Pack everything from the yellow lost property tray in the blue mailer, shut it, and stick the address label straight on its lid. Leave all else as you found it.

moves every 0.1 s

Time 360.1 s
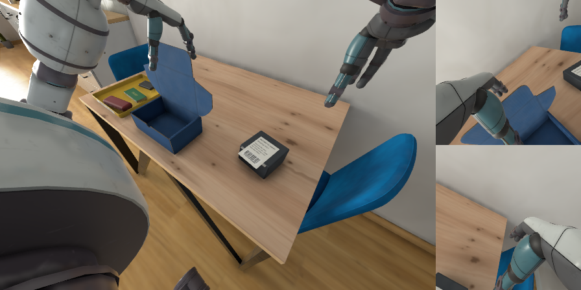C549 R575555337500600499575501566119t521486652i530630654m506630655e625513228 L463554386500600501425501434119t521513652i530370654m506370654e372582337 E549549

hold
R504500495t500503501i500497501m500496500 L500493500t500497501i500503501m500504500
R511499488t500504501i500495501m500495500 L500482500t500493501i500507501m500507500
R520498480t500505501m500495500 L503467500t500490501i500510501m500510500
R526498473t500504501i500495500m500495500e514502466 L507454500500501500500t500489500i500510500m500511500
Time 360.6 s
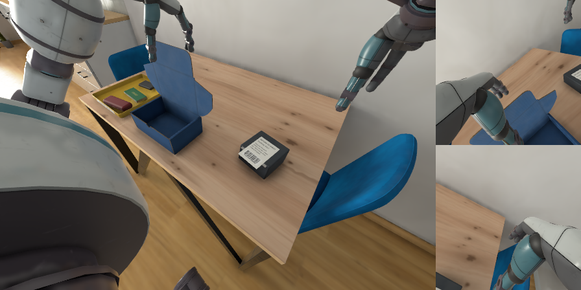C549 R580554331500600499575501566113t522491653i530624655m506625654e628514223 L464545386500600501425501434105t522505653i530380655m506378654e372577340 E549549

R530498469t500506500i500496500m500495500e515502460 L517452502t500490500i500510500m500511500
R531497467i500496500m500495500e515502456 L530458503500501500500t500490500i500510500m500511500
R532497466t500504500i500496500m500495500 L543471505500501500500t500489500i500510500m500511500
R533498466t500504500i500496500m500495500 L551485506500501500500t500489500i500510500m500511500
R533499466500500500500t500505500i500496500m500495500 L555495506500501500500t500494500i500502500m500501500
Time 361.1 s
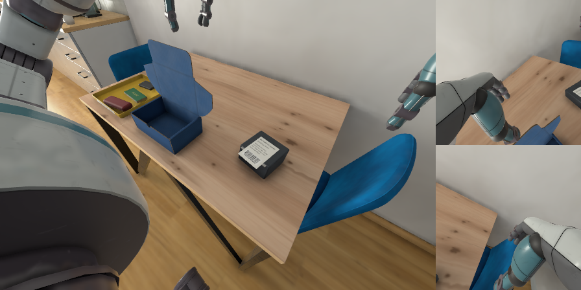C549 R596553315500600500575500566098t522498653i530617655m506617654e635516202 L482530388499600500423500436073t522489653i530395655m506396654e374548350 E549549

R533497466i500496500m500495500e508506454 L556500506t501483499i500509499m500505499
R533497466t500504500i500496500m500495500e506504453 L556501506500501499500t499500500i500501500m500502500
R532497466t500504500i500496500m500495500e504504454 L556501506t500497500i500503500
R532497466t500504500i500496500m500495500e503507454 L557501506t499506500i500499500
R533497466t500504500i500496500m500495500e501507454 L557501506501501499500
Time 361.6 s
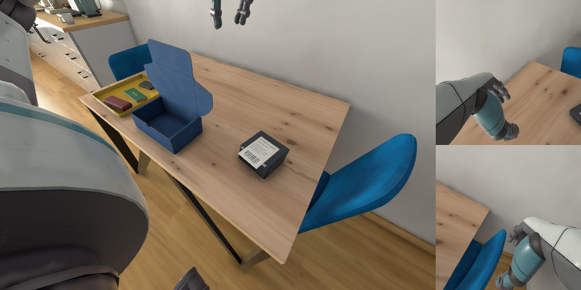C549 R612552298500600500575500566085t522505653i530611655m506609654e638519178 L511529391499600500422499437066t521484653i530399655m506398654e383518354 E549549

R533498466t500504500i500496500m500495500e499506454 L557501507
R533499465t500504500i500496500m500495500 L556501507500501498500t500501500
R532497466t500504500i500496500m500495500 L556501507500501498500e542462509
R532497466t500504500i500496500m500495500 L556501507
R531497467t500504500i500496500m500495500 L556502506501501499500
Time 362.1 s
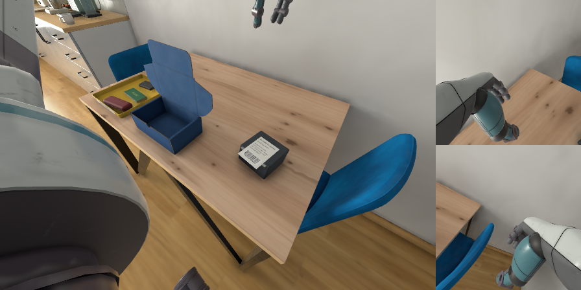C549 R628551281500600500575500566072t522510653i530605655m506602654e637523156 L539529394499600500421499438068t521486653i530399654m506398654e403494358 E549549

R530499468500500500500t500504500i500495500m500495500 L555504506500501499500
R527498473t500504500i500495500m500495500 L548505506
R522499478t500504500i500495500m500495500 L535508505
R513499486t500504500i500495500m500495500e495501484 L519508503
R505498494t500504500i500495500m500495500e497497493
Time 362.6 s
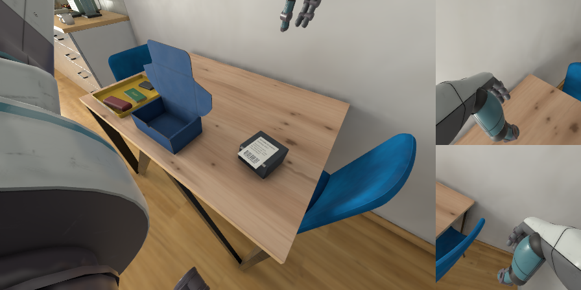C549 R639550270500600500575500566059t522516653i529597655m506594654e633527142 L557532396500600499421499439068t521486653i530399654m506398654e422485360 E549549

R500498499t500504500i500495500m500495500 L500501501
Rt500504500i500495500m500495500
Rt500504500i500495500m500495500
Rt500505500i500494500m500495500
Rt500505500i500494500m500495500
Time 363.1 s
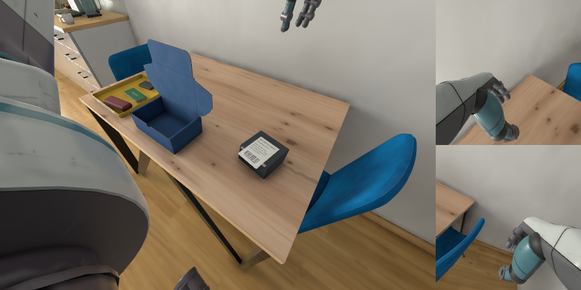C549 R639550270500600500575500566044t522522653i529589655m506586654e633526141 L557532396500600500421500439068t521486653i530399654m506398654e422485360 E549549

Rt500505500i500494500m500495500
Rt500505500i500494500m500495500 B499501500
Rt500505500i500494500m500495500 B498504501
Rt500505500i500494500m500495500 B496507502
Rt500505500i500494500m500495500 B494511502
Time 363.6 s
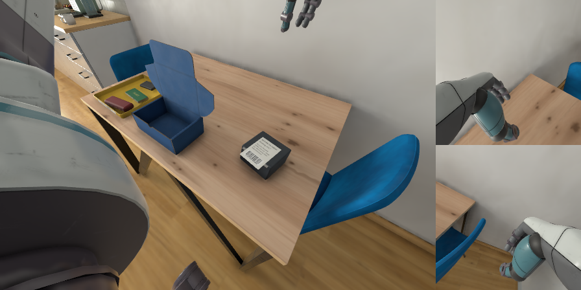C549 R639550270500600500575500566029t522530653i529579655m506578655e633526141 L557532396500600500421500439068t521486653i530399654m506398654e422485360 E549549

Rt499505500i500494500m500495500 B491514503
Rt499505500i500494500m500495500 B489517503
Rt500506500i500494500m500495500 B488519504
Rt500506500i500494500m500495500 B487522504
Rt500506500i500494500m500495500 B485525505
